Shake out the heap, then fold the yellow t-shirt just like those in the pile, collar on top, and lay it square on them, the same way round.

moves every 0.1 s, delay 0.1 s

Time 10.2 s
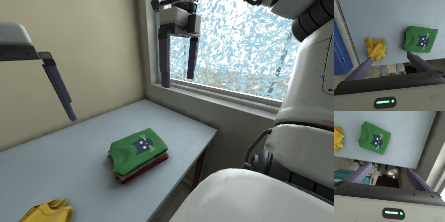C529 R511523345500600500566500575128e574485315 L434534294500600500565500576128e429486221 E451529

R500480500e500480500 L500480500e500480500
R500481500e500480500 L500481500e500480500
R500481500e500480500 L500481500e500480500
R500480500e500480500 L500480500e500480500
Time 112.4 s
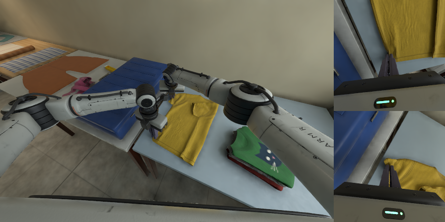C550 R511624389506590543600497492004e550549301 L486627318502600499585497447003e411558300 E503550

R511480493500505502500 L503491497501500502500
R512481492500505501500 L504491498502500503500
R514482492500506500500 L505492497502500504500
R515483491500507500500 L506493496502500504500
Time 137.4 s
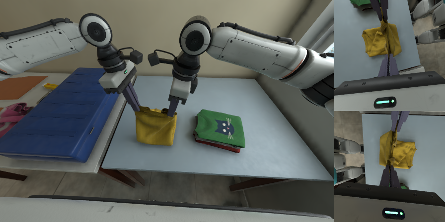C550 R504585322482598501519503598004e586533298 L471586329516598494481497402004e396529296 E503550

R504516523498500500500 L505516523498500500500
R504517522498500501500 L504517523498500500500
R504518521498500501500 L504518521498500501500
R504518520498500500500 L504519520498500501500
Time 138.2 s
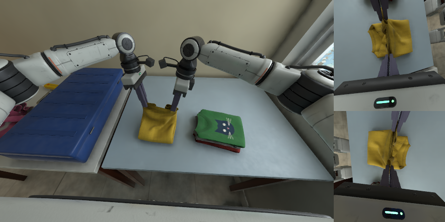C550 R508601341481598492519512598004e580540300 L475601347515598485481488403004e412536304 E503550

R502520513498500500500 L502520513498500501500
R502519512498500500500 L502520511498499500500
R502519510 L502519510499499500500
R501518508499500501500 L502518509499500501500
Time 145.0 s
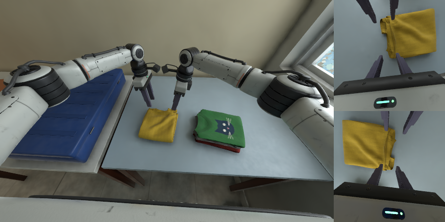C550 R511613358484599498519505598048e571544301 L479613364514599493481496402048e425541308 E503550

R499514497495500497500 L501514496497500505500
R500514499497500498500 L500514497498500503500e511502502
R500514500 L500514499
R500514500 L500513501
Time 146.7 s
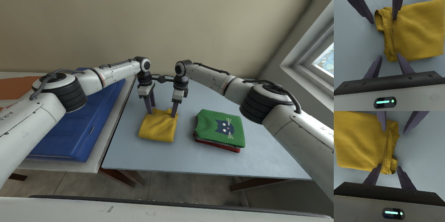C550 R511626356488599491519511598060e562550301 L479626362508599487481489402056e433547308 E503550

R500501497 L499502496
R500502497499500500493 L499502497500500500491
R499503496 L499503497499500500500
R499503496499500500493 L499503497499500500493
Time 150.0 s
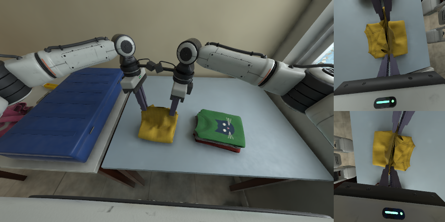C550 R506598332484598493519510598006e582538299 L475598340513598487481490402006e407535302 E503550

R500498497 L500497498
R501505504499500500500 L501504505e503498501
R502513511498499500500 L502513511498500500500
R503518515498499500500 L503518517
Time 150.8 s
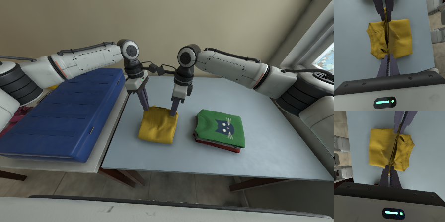C550 R508606337483598491519512597006e580542300 L476606346513598485481487403006e412538304 E503550

R501516508499500500500 L502516509499500501500
R501515507499500500500 L502515508
R501515506499500500500 L501516507499500501500
R501515506498500500500 L501515506
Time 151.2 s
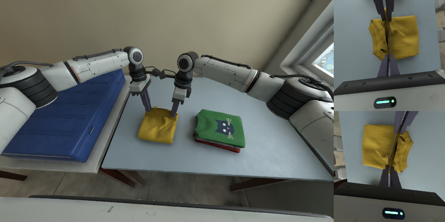C550 R508613341483598489519514597006e577546300 L477613350512598483481485403006e418541306 E503550

R501515505 L501515506499500501500
R501515504499500500500 L500515504
R500512502 L500511502499500501500
R500508501 L500508502
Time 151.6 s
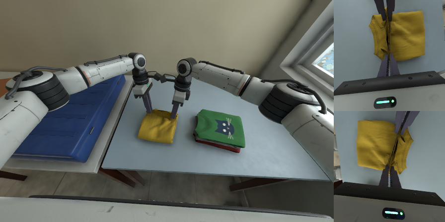C550 R509620343483598486519517597006e574549300 L477620352511598481481483403006e423545307 E503550

hold
hold
R500500500
L500500500
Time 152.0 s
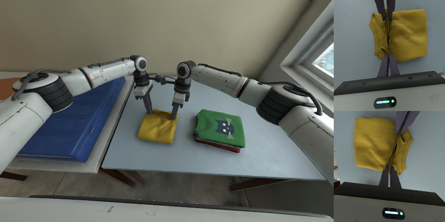C550 R509622344483598486519517597006e573550300 L477622353510598480481483403006e425546307 E503550

R500500500499500500506 L500500500500500500506
R500499502500500500500 L500499501501500500500
R500498504501500499519 L500498502501500500519
R501496506502500498500 L500496505502500500500
R502494508501500498510 L500494507502500501510
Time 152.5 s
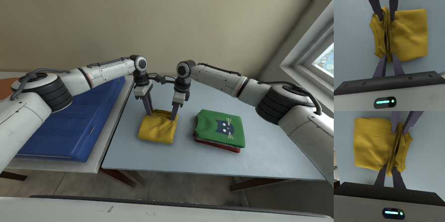C550 R509621345483598487519516597025e572550300 L477621353510598481481484403025e424546307 E503550

R502493510501500498500 L500493508502500502500
R503494511501500498511 L500495508502501502511e509492504
R505498512501499496500 L498498509502501503500
R506502512502499495508 L497501510502500504508
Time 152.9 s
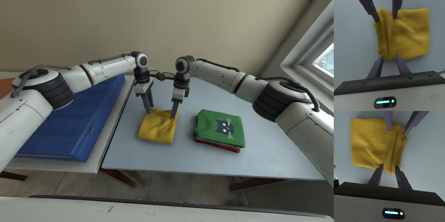C550 R510619349486598488519514597046e569548301 L477619356508598484481486403046e427543308 E503550

R505505510502500495500 L497505508502500505500
R504506507502500495500 L498506506502501504500
R502508503 L499508503502501502500
R501510501 L499510501
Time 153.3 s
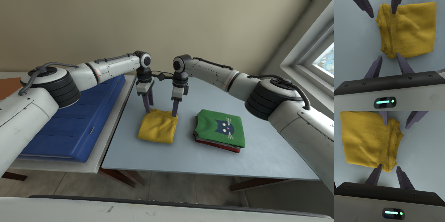C550 R512621353494599490519511598054e563547302 L476620360502599487481488403054e431543309 E503550

R500511500 L500511500
R500510500 L500510500
R500508500 L500508500
R500506500 L500506500
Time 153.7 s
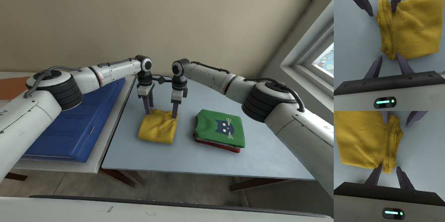C550 R513625353495599491519510598054e563549301 L476625360501599488481488402054e432545308 E503550

R500504500 L500504500
R500503500 L500503500
hold
hold
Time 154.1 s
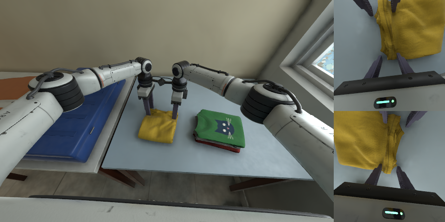C550 R513627353495599491519510598054e562550301 L476627360501599488481489402054e432546308 E503550

hold
R500502499499499500496 L500502499499500500496
R499502498499499500490 L500501498499500500492
R499502498499500500500 L500502497499500500500
R500501497499500500490 L500502497499500500488
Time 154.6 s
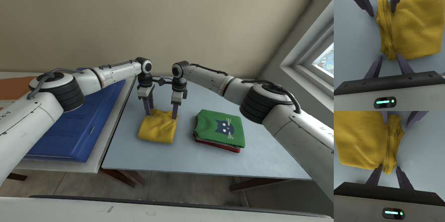C550 R512627353494599489519511598044e562550301 L476627360501599487481488403046e432546308 E503550

R500502498 L499501498498500501500
R500502498499500500497 L499501498498500501496
R500502497
R499502497499501500496 L499501498499500500496
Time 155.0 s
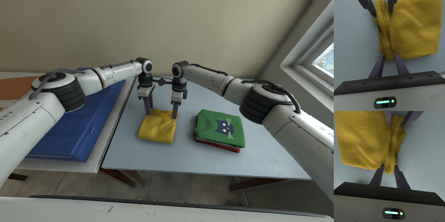C550 R512627352494599488518513597038e562550301 L476627359500599485481485403038e433546308 E503550

R500502498498501500500 L499501497498500500500
R500502498498500500495 L499502498498500500495
R499502497498500500500 L500501498498500501500
R500502497498500500496 L500501497497500501496
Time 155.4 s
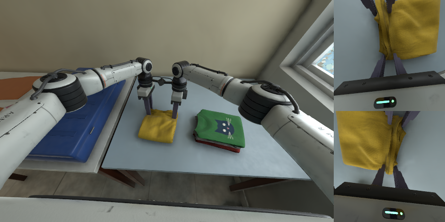C550 R512627351494599486519515597030e561550301 L476627358501598483481483403029e434547308 E503550

R500502497497500501500 L499501498497500501500
R500502498 L499501498498500500500
R500502498499500500497
R500502499499500500490 L500502499499500500500
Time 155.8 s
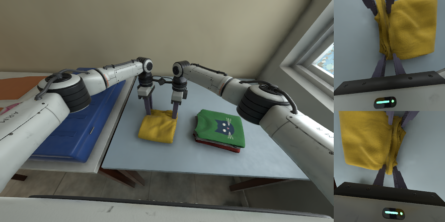C550 R512626350493598483519518596024e560550301 L476626357500598479481480404026e436547308 E503550

hold
R500503500500500500509
hold
hold
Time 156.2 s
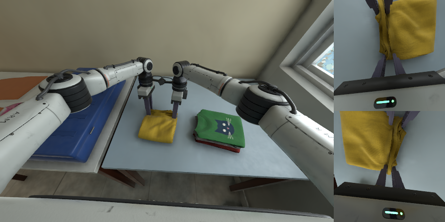C550 R512626350492598482519519596017e559550301 L476626357500598479481479404026e437547309 E503550

hold
hold
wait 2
R500502499499500499490 L500502499499500500494
R500502498498500500500 L499502498498500501500
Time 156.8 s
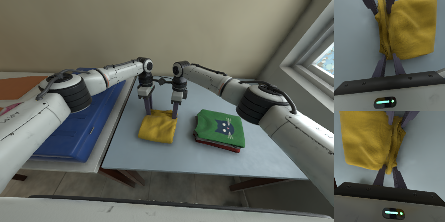C550 R512627350492598482519519596026e559550301 L476626357500598479481479404026e437547309 E503550

R500502497496500501490 L499502496497500501490
R500502496496500501500 L499502495497500501490
R500502497498500500491 L499501497499500500492
R500502497499500499491 L499501497500500500492
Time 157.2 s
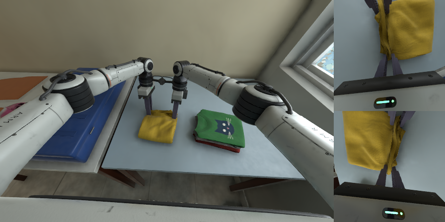C550 R512626349491597478519523595017e557551301 L475626356499597476482476405016e439547309 E503550

R500502497499500499495 L499501497500500500492
R500503498500500500495 L499501499500500500494
L500502500500500500495
R502503499 L500502500500500500495
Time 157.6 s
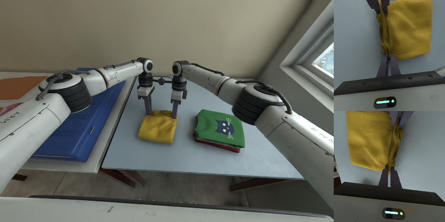C550 R511626348491597477518524595008e557551301 L475626355499597476481476405009e437547309 E503550

L499502500500500500495
hold
R502504500
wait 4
R502502499 L500501500
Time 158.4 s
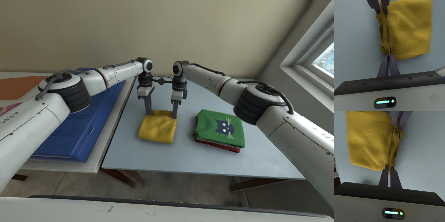C550 R511626348491597477518524595008e558551301 L475626355500597476481476405007e436547309 E503550

R502500499500500499500e503496501 L500499500
R502496499501500499500 L499495499501500500500
R501493499502500500500 L499492499502500499500
R500491499 L499490499502499499500
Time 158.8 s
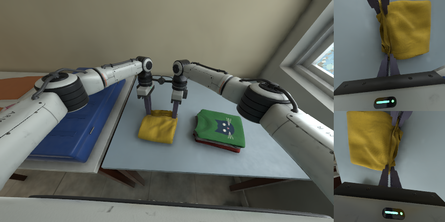C550 R511624347491597478518523596008e559549301 L475624354500597477481477404007e435546308 E503550

R500489499502501500500 L500489499502499499500
R500488498502501500500 L500488498502500498500
R500487497502500501500 L500487498502500498500e488490500
R499486496503500501500 L499486497502500498500
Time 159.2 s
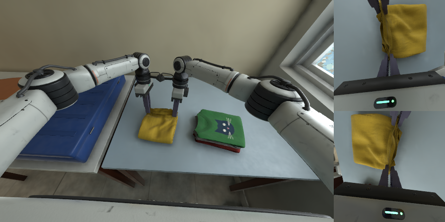C550 R511619347491598482519520596007e564547301 L475619354502598480481481404006e429544308 E503550

R499485496503500501500 L499485495502500498500
R499484495502500501500 L499484495502500498500
R500484494502500501500 L499484495502500498500
R500487495502500501500 L499487495
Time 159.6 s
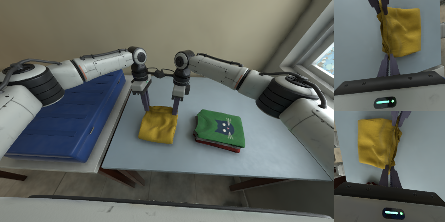C550 R511613345489598486519516597007e570545301 L474613352505599483481485403006e422540307 E503550

R499490496 L499490496501500499500
hold
R500499499500500500500
L500500500
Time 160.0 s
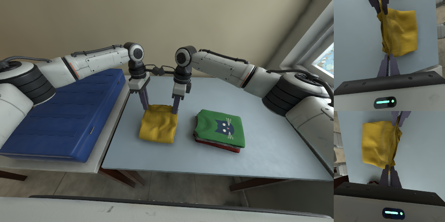C550 R511609343489599488518514597007e573543301 L474609350506599485481486403006e418538306 E503550

hold
hold
hold
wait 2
R499495497501501500500 L500495497501500500500
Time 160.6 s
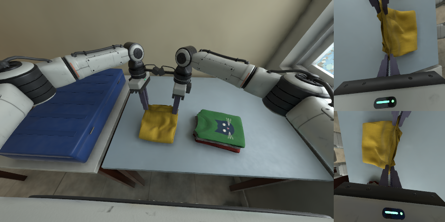C550 R511609343489599488518514597007e574543301 L474609350506599485481486403006e418538306 E503550

R499489494502501500500 L499489493502500499500
R498482490503500501500 L498482490503500498500
R498478488504500501500e514488498 L497478488503500498500
R498476487504500500500e512486498 L497476486503499498500
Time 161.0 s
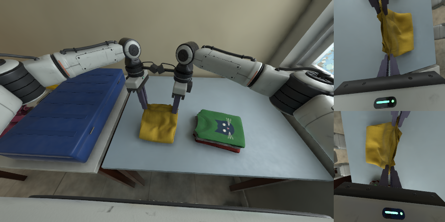C550 R510603340488599492519511598007e577542300 L474603347508599488481490402006e413537305 E503550

R498476486504500500500e511486498 L497476485503499498500
R497476485504500501500 L497477485503500498500e482488491
R497476485504500501500 L497476485504500498500
R497475485505500501500 L497475484505500497500
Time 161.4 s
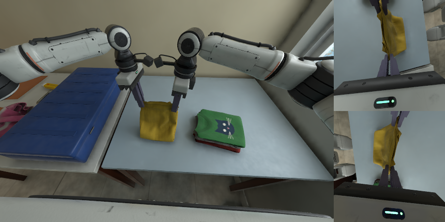C550 R509592333487599499519504598007e582535299 L472592340511599494481496402006e405531301 E503550

R497475485505500500500 L496475482504500497500
R497476485505500500500 L497476483504500498500
R498477486506500500500 L498477486505501498500
R499479488506502500500 L499479491505503497500
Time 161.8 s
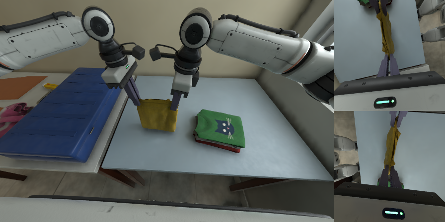C550 R507582327487599507519495598007e586530298 L471582333515599502481505402006e397527296 E503550

R500481489505504500500 L501480497505504497500
R503482491505507499500 L504482501505507497500
R506482491506509498500 L508483504505510498500
R507483492506510498500 L511483505505511498500
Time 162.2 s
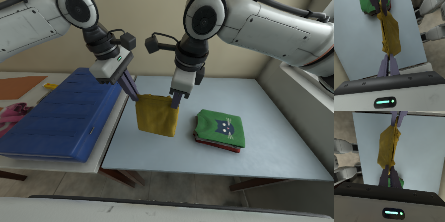C550 R508573322489598517527486595007e587524297 L472573332520598508473514405006e393525293 E503550

R509484492505511498500 L514483506506511497500e503492501
R510485493505511498500 L515485507506510497500
R511487493506510498500 L516487507506510497500
R510489494506510498500 L517489507506511497500
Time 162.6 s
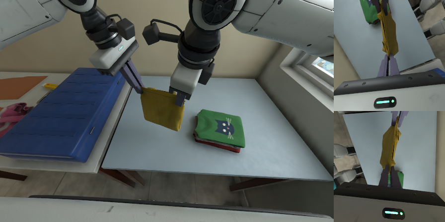C550 R512566319495596527541477588007e588518296 L478566335525596513459523412006e395522294 E503550

R509491496506511498500e497486497 L516492507506511497500
R507494497505511497500e495480496 L515494507505511497500
R506496496504511496500e492476495 L514495506504511497500
R505496496503511497500e492475493 L514496506503511496500
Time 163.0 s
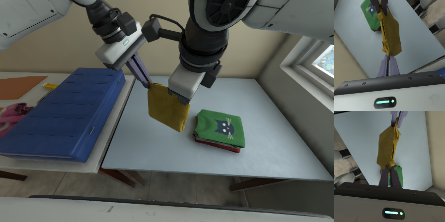C550 R516563317504593536554468578007e587511294 L485562338532593516446532422006e398522296 E503550

R505497496503511497500e491476493 L515497506503511496500
R506497497503512497500e489481495 L516497506504511496500
R506497497503512497500e488482495 L515498506504512496500
R505498497503511497500e487480493 L515498507503512497500
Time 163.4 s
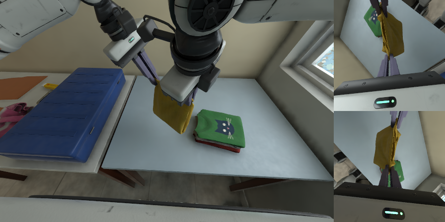C550 R518561315515591538565462565007e583501291 L492561340540591514435539434006e401523298 E503550

R504498497503511497500e486482494 L516498507503511497500
R504498497502512497500e485483494 L516498508503511496500
R504498498503512497500e485482492 L515498508503512496500
R504498498503511497500e484487494 L515498508503512497500
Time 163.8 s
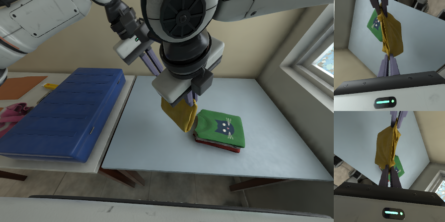C550 R520560314527589538574456551007e577493289 L499560344547588510427545448006e405525301 E503550

R503498498503511497500e485492498 L516499507503511497500
R503499499502509497500 L513499506503508497500
R502500500502506498500e490493496 L509499505503506498500
R500499500501504499500
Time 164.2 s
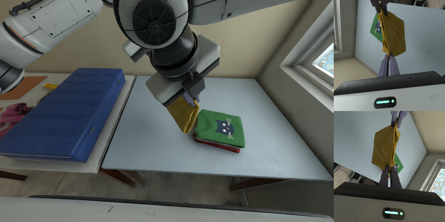C550 R521560313536586537578451538007e571489287 L505560346551586506422549461006e411527303 E503550

R500499499 L502500500500501499500
hold
L499500501500500500500
L499500500
